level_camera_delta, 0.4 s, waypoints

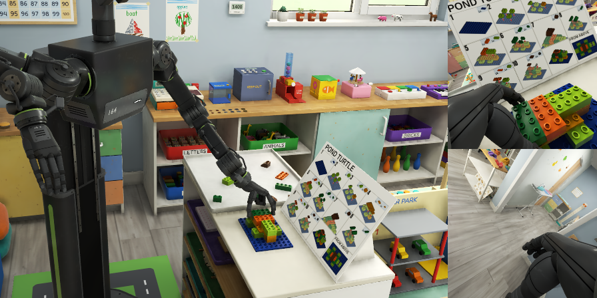R -339 488 923, -1 100 0, 63 1 -78, 81, tips 13 -10 103, 18 89 104, 3 90 105, -11 90 102, -24 88 86. L 169 860 1444, 11 92 -39, -97 1 -26, 73, tips 13 4 104, 20 -82 105, 6 -82 105, -8 -35 54, -18 -33 48. Base. Camera 910, 2 40 92, 100 -5 0

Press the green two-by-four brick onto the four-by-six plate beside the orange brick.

Rt500500500 L500489500503501499500t500500500i500500500m500499500r500501502l501501502
